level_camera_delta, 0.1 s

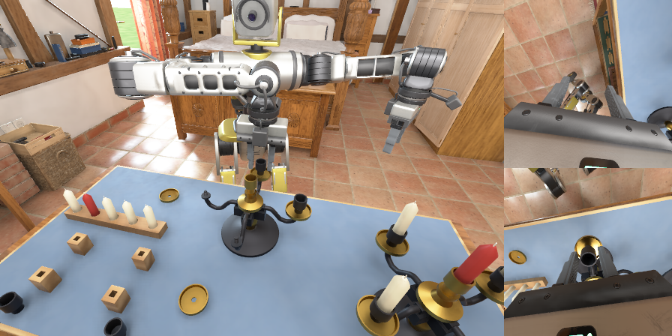R 26 341 488, -1 100 0, 99 1 -17, 36. L 395 322 570, 0 100 0, -67 0 -74, 67. Base. Camera 488, 1 59 81, 100 -1 0

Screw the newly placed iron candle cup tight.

R500500500501441499500 L500500500 B500500500
